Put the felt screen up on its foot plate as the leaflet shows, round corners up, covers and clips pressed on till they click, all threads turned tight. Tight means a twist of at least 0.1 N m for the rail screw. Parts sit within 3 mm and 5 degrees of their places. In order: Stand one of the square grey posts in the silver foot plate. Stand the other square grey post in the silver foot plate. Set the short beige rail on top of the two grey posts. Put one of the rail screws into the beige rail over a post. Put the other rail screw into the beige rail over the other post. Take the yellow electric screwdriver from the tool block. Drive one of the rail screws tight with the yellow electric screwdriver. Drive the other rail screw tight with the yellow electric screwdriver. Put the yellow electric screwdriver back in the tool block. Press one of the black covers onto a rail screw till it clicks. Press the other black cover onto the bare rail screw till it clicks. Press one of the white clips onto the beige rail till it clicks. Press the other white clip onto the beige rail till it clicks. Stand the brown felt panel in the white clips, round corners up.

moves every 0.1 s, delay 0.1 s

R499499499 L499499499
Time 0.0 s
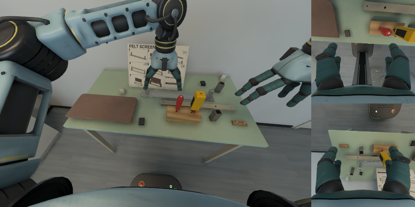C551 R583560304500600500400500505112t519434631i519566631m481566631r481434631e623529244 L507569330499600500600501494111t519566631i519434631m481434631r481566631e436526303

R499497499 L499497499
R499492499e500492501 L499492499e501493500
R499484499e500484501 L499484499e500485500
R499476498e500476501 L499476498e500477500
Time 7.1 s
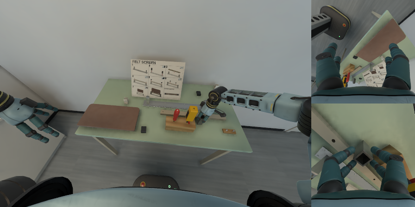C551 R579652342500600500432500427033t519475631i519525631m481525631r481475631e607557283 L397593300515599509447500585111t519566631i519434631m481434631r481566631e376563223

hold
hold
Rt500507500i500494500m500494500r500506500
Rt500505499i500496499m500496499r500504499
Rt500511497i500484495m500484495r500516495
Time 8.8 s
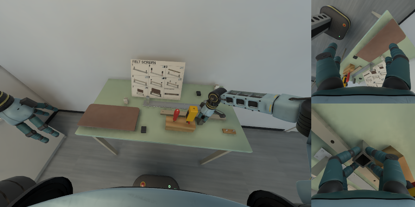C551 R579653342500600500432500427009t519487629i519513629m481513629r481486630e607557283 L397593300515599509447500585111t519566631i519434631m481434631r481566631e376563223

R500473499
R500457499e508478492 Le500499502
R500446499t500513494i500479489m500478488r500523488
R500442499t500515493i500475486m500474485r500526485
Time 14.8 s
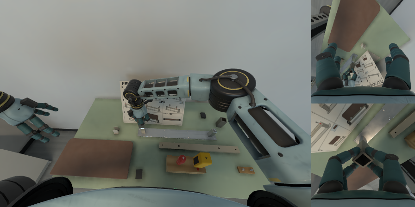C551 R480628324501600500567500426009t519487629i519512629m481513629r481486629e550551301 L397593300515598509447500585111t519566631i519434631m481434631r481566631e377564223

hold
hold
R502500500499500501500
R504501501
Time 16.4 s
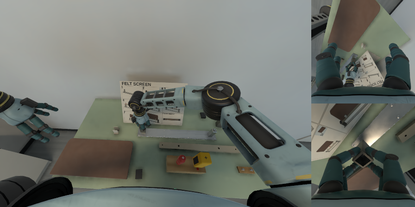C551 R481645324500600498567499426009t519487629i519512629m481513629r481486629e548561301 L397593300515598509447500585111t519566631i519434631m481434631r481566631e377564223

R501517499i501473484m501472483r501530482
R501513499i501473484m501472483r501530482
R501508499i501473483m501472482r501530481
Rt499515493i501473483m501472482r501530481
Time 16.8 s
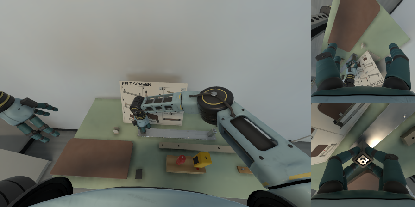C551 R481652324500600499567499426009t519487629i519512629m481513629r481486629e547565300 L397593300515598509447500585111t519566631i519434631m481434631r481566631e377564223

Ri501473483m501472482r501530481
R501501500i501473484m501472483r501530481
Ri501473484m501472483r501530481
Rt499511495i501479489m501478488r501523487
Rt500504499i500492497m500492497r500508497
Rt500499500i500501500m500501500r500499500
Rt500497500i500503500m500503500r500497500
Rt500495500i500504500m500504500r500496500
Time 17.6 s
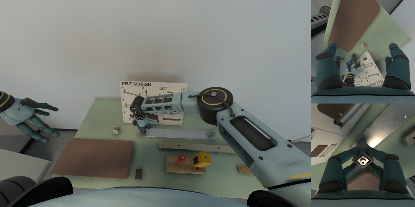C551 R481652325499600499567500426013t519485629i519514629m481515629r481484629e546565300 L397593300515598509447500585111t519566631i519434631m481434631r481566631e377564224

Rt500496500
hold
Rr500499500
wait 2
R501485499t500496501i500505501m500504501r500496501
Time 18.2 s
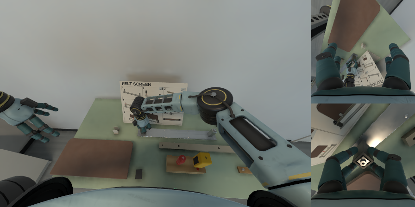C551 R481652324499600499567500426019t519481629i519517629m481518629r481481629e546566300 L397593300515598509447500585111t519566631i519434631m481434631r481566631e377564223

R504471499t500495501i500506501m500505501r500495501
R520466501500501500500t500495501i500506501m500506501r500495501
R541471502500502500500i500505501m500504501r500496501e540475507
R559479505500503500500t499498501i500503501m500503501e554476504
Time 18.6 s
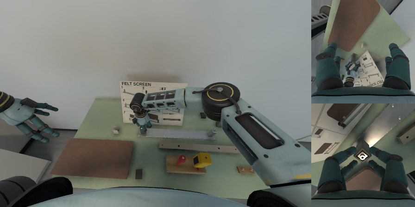C551 R483645324499600499567500425028t519477630i519522630m481522630r481478630e551561301 L397593300515598509447500585111t519566631i519434631m481434631r481566631e377564223

R570485506500504500500e560479500
R575490506499504499500e561482493
R576492506499504499500e560486488
R576493506499504499500
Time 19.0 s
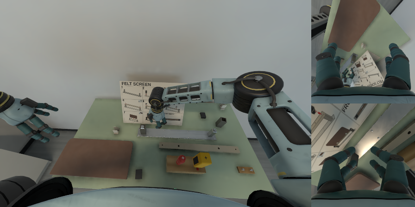C551 R505638327499600500563501423033t518475631i519525631m481525631r481475631e571552301 L397593300515598509447500585111t519566631i519434631m481434631r481566631e376564223

R577495506499504499500
R577498506499504499500
R577500506499504499500
R577500506500504499500
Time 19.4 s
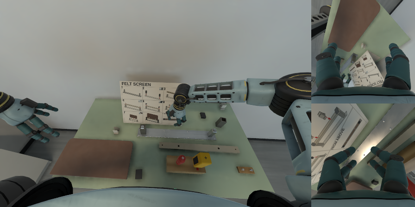C551 R532637329499600500559501419033t518475631i519525631m481525631r481475631e593549294 L397593300515598509447500585111t519566631i519434631m481434631r481566631e376564223

R577500506500504499500
R577501506500504499500e535498468
R576501506500504499500
R576501506500504499500
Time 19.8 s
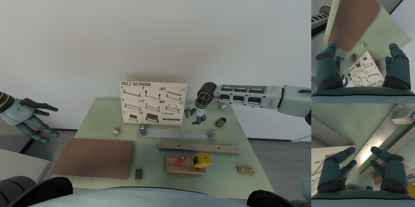C551 R563637333499600500555501416033t518475631i519525631m481525631r481475631e611549279 L397593300515598509447500585111t519566631i519434631m481434631r481566631e376564223

R576501506500504499500
R576502506500504499500
R575503506500504499500
R572505506500504499500
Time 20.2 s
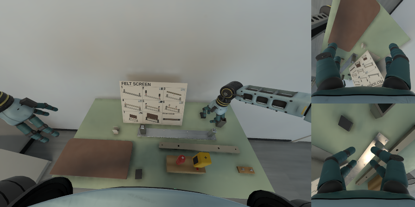C551 R587637335499600500551501414033t518475631i519525631m481525631r481475631e617550272 L397593300515598509447500585111t519566631i519434631m481434631r481566631e376564223

R566508505500503499500e503505495
R546515504
R524520502
R508516500
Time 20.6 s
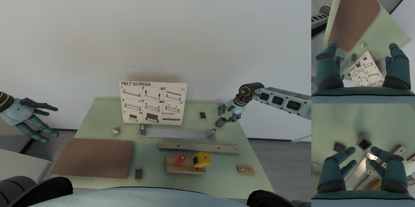C551 R611641337499600499548500412033t518475631i519525631m481525631r481475631e618553269 L396593300515598509447500585111t519566631i519434631m481434631r481566631e376564223

hold
hold
hold
hold
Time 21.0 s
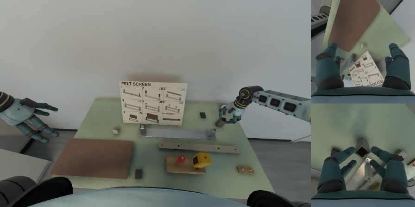C551 R612644337500600500548500412033t518475631i519525631m481525631r481475631e618554270 L397593300515598509447500585111t519566631i519434631m481434631r481566631e376564223

hold
R499507501500501500500
R499514501
R500518501
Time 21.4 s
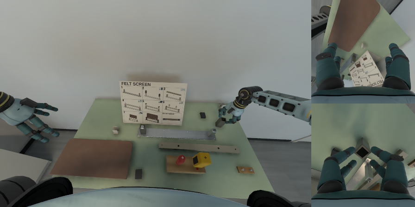C551 R612646338500600500547500412033t518475631i519525631m481525631r481475631e618554270 L397593300515598509447500585111t519566631i519434631m481434631r481566631e376564223

R500517500501500500500
R500515499
R500512499
R500508499
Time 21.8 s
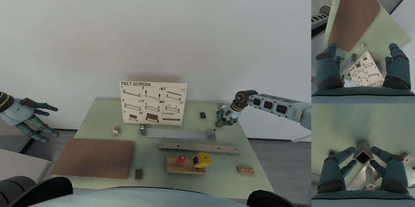C551 R612652338500600500547500412033t518475631i519525631m481525631r481475631e616557272 L397593300515598509447500585111t519566631i519434631m481434631r481566631e376564223

hold
hold
hold
Rt500506500i500494500m500494500r500506500
R500499499t500504499i500497499m500496499r500503499
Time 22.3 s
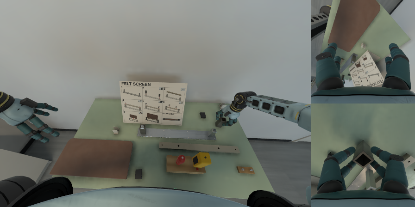C551 R612654338500600500547500412033t518475631i519525631m481525631r481475631e616558273 L397593300515598509447500585111t519566631i519434631m481434631r481566631e376564223

Rt500510497i500485496m500485496r500515496
Rt500505500i500496500m500495500r500505500
Ri500497501r500503501
Rt500499501i500500501m500500501r500500501
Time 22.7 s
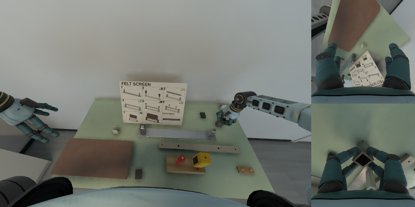C551 R612653338500600500547500412018t518483631i519517631m481517631r481483631e616558273 L397593300515598509447500585111t519566631i519434631m481434631r481566631e376564223

Rt500508496i500485494m500485494r500514494
Rt500516492i500473486m500473486r500526486
Rt500514494i500478489m500478489r500522489
Rt500512495m500481491r500520491
Rr500519491
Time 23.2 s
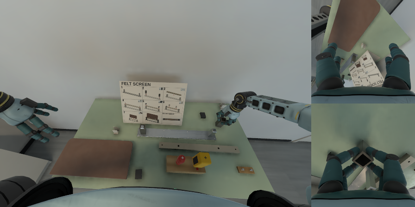C551 R612654338500600500547500412012t519485629i519514629m481513629r481486629e616558273 L397593300515598509447500585111t519566631i519434631m481434631r481566631e376564223

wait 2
R500487499i500479489m500481490r500520490
R498473498t500513494m500480490r500521490
R494456494500497500500i500478488r500522489
R489446489500494500500t500516493i500475486m500476487r500525487
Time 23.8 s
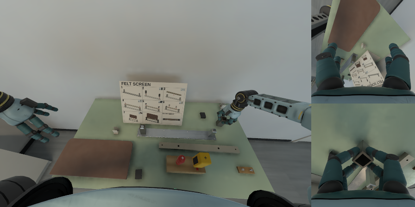C551 R612650338500600500547500412011t519485629i519513629m481513629r481486629e617556271 L397593300515598509447500585111t519566631i519434631m481434631r481566631e376564223

R485440485500492500500t500517492i500472484m500473485r500528485
R481440482499491500500i500471483m500473484r500528484e511482476
R472452475499491500500e509486478
R464469468499490500500
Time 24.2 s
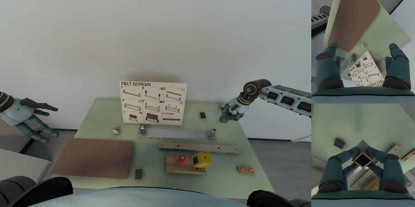C551 R607630334500600501554501416010t519486629i519513629m481512629r481487629e622550262 L397593300515598509447500585111t519566631i519434631m481434631r481566631e376564223

R458489464499490501500
R459503464499491501500
R471514474499494501500
R485518485
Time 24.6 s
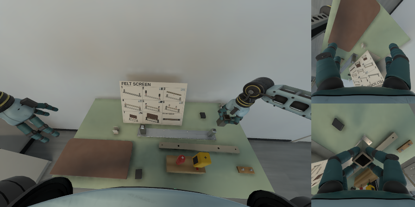C551 R593623322500600501564501423010t520486629i519513629m481512629r481487629e625549255 L397593300515598509447500585111t519566631i519434631m481434631r481566631e376564223

R495514494
hold
R500501499500499500500
hold
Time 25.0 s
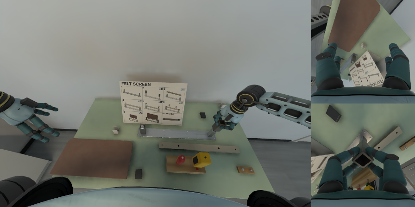C551 R589628318500600500566500425010t520486628i519513629m481512629r481487629e625550254 L397593300515598509447500585111t519566631i519434631m481434631r481566631e376564223

hold
hold
Rt499517492i501471482m501474485r501528484
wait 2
R500501499500500501500
R500503499
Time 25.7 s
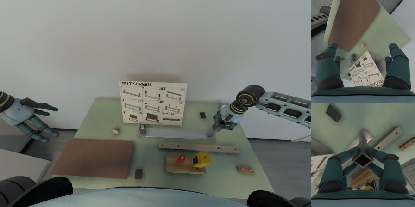C551 R589628319500600500566500425010t519486629i519513629m481512629r481487629e625550255 L397593300515598509447500585111t519566631i519434631m481434631r481566631e376564223

R501506499499500501500
R501508499i501471482m501474485r501528484
R500512499i501471481m501474485r501528484
R499513499i501471481m501474485r501527484
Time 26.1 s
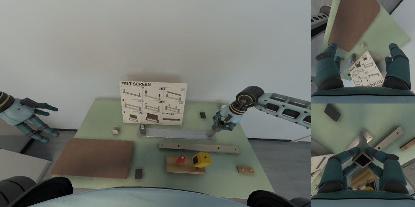C551 R590630319499600499566500425010t519486629i519513629m481512629r481487629e625550255 L397593300515598509447500585111t519566631i519434631m481434631r481566631e376564223

R500510499i501471482m501474486r501527485
Ri501471482m501474485r501528484
Ri501471482m501474485r501528484
Ri501471482m502474485r501528484
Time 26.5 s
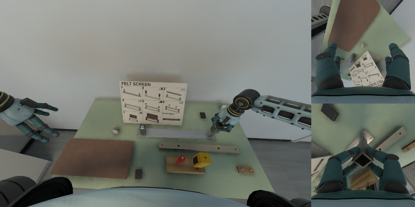C551 R590634319499600499566500425010t519486629i519513629m481512629r481487629e624551257 L397593300515598509447500585111t519566631i519434631m481434631r481566631e376564223

Ri501471482m502474486r502528485
R500501499i501471482m502474486r502528485
R500511499i502471482m502474486r502528485
R500522499i502471482m502474485r502528484
R500531499t498517491i502471482m502474485r502528484
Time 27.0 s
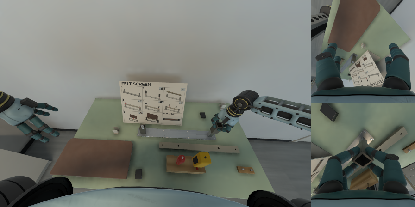C551 R590638319499600499566500425010t519486629i519513629m481512629r481487629e624552258 L397593300515598509447500585111t519566631i519434631m481434631r481566631e376564223

R500534499i502471482m502474485r502528484
R500530499i502471482m502474485r502528484
R500523499i502471481m502474485r502528484
R500516499i502471481m502474485r502528484
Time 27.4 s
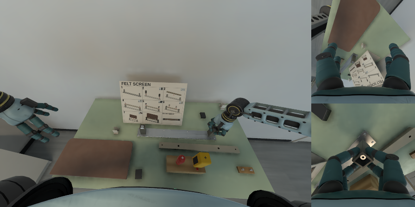C551 R590649319499600499566500425010t519486628i519512629m481512629r481487629e622554262 L397593300515598509447500585111t519566631i519434631m481434631r481566631e376564223

R500512499i502471481m502474485r502528484e499508501
Ri502471482m502474486r502528484
Ri502471482m502474486r502528485
Ri502471482m502474486r502528485
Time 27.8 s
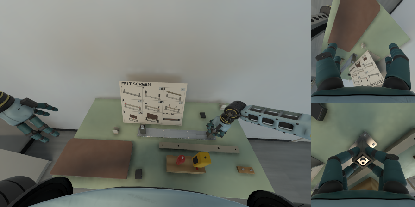C551 R590652319499600499566500425010t519486628i519512629m481512629r481487629e622557263 L397593300515598509447500585111t519566631i519434631m481434631r481566631e376564223

Ri502471481m502474485r502528484
R499501499i502471481m502474485r502527484
Rt499513494i502477487m502480490r502521489
Rt500505498i501492496m501493497r501508497
Rt500499500i500501500m500501500r500499500
Rt500497500i500503500m500503500r500497500
Rt500496500i500503500m500503500r500496500
hold
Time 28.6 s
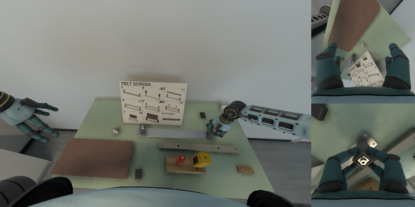C551 R589652319499600499566500425017t519483629i519516629m481516630r481484630e622557263 L397593300515598509447500585111t519566631i519434631m481434631r481566631e376564223

hold
hold
Rt500501500
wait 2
R501486499t500489502i500513501m500513501r500488501
R499474498500502500500t500488502i500517502m500514501r500487501
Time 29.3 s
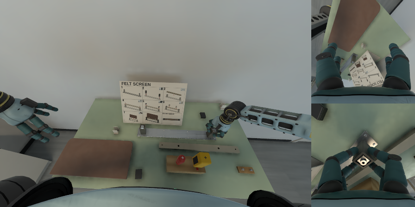C551 R589652319499600499566500425019t519482629i519518629m481517630r481482630e622556262 L397593300515598509447500585111t519566631i519434631m481434631r481566631e376564223

R490468491501509500500t500488502i500515502m500513501r500488501
R479472481500517500500i500507501r500493501
R468481473500526500500t500497500m500504500
R462492468500532500500t500498500
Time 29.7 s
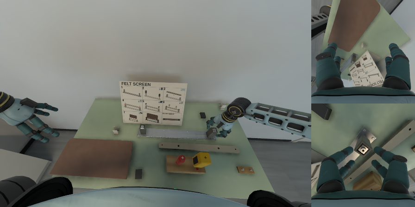C551 R586643316499600500559501419046t519470631i519532631m481530631r481470631e624555258 L397593300515598509447500585111t519566631i519434631m481434631r481566631e376564223

R460505467500535500500
R462517468499536500500r500499500
R467530472499533500500e492508520
R474538477499528500500
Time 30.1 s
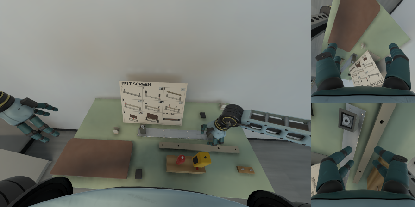C551 R573644305500600501521501402048t519468631i519532631m481532631r481469631e624556258 L397593300515598509447500585111t519566631i519434631m481434631r481566631e376564224

R484536485499518500500
R492527492
R498515496
R500506498
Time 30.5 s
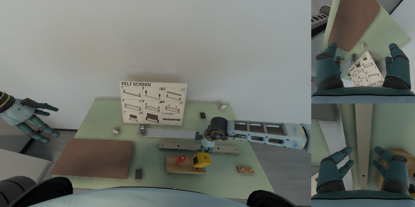C551 R565657299500600500495500400048t519468631i519532631m481532631r481468631e620561266 L397593300515598509447500585111t519566631i519434631m481434631r481566631e376564223

hold
hold
hold
R503510499501500500500
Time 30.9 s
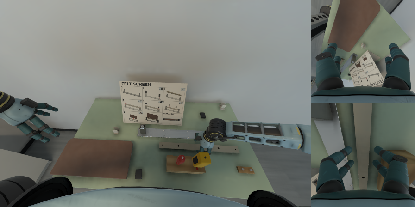C551 R565658299500600500495500400048t519468631i519532631m481532631r481468631e620561266 L397593300515598509447500585111t519566631i519434631m481434631r481566631e376564223

R504520499
R504525498e497514502
R502522499e497513502
R501513499
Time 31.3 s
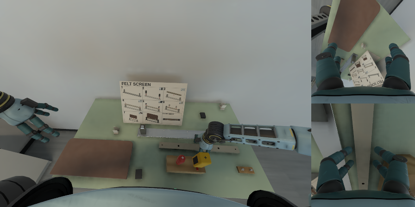C551 R566665298500600500495500400048t519468631i519532631m481532631r481468631e619565267 L397593300515598509447500585111t519566631i519434631m481434631r481566631e376564223

hold
hold
hold
Rt500505500i500495500m500495500r500505500
hold
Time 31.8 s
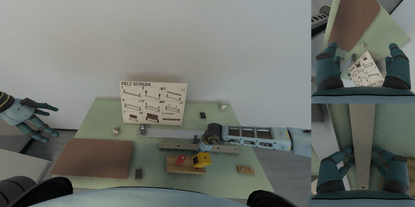C551 R566667299500600501495501400048t519468631i519532631m481532631r481468631e619566267 L397593300515598509447500585111t519566631i519434631m481434631r481566631e376564223

Rr500505500
Rt500504500i500495500m500495500r500505500
Rt500504500i500495500m500495500r500505500
Rt500504500i500495500r500505500
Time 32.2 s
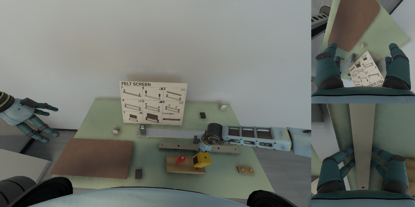C551 R566667299500600501495501400037t519474631i519527631m481526631r481474631e619566267 L397593300515598509447500585111t519566631i519434631m481434631r481566631e376564223

Rt500499500i500495500m500496500r500501500
Rt500503499i500494499m500494499r500507498
Rt500513496i500480493m500480493r500521492
Rt500523492i500469486m500469486r500534485
Rt500524490i500465482m500465482r500537481
Rm500466483r500536482
hold
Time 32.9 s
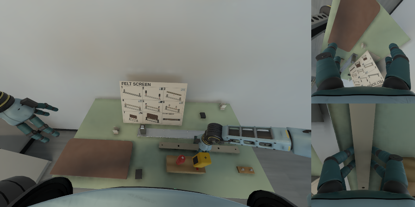C551 R566667298500600500495500400029t519477630i519523631m481523631r481477631e619566267 L397593300515598509447500585111t519566631i519434631m481434631r481566631e376564223

hold
R500486500
R498470501
R491452507
R482442512
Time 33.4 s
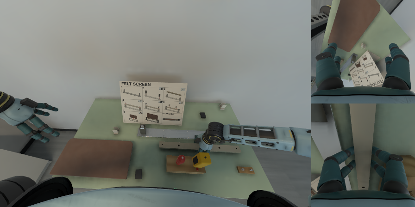C551 R566661299500600501495501400029t519477630i519523631m481523631r481477631e620563265 L397593300515598509447500585111t519566631i519434631m481434631r481566631e376564223

R475435517
R470437521e492480519
R460454528e478483537
R451474535
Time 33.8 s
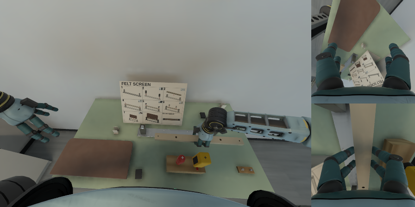C551 R557639306500600501494501400029t519477630i519523631m481523631r481477631e617556271 L397593300515598509447500585111t519566631i519434631m481434631r481566631e376564223

R446492539
R448503537
R462512525501499501500
R479517513
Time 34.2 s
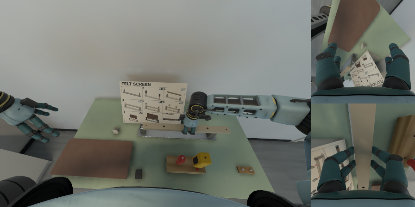C551 R539637319501600500495500400029t519477630i519523631m481523631r481477631e602558288 L397593300515598509447500585111t519566631i519434631m481434631r481566631e376564223

R493514503
hold
hold
hold
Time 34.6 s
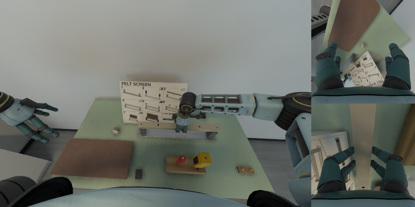C551 R535642321500600501495501400029t519477630i519523631m481523631r481477631e599560289 L397593300515598509447500585111t519566631i519434631m481434631r481566631e376564223

hold
R502501501
R503504503
R503505502500501500500
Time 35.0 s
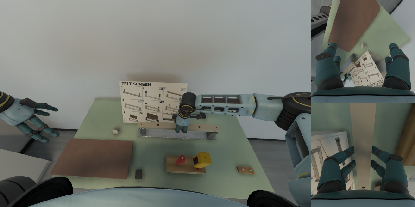C551 R535642321500600501495501400029t519477630i519523631m481523631r481477631e600560289 L397593300515598509447500585111t519566631i519434631m481434631r481566631e376564223

R502505500
hold
R500501498t500522492i500465482m500465482
R500500497
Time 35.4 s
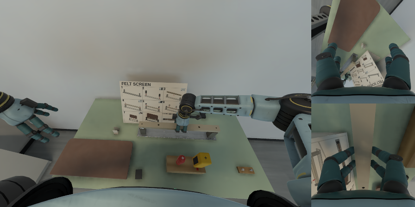C551 R536644322500600501495501400029t519477630i519523631m481523631r481477631e599561289 L397593300515598509447500585111t519566631i519434631m481434631r481566631e376564223

hold
R501501497
R501501497
R501501496
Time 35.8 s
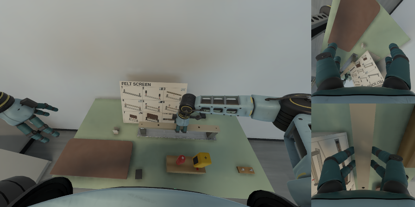C551 R535644322500600501495501400029t519477630i519523631m481523631r481477631e599561289 L397593300515598509447500585111t519566631i519434631m481434631r481566631e376564223

R501502497
R501503498
R501504500
R501505500
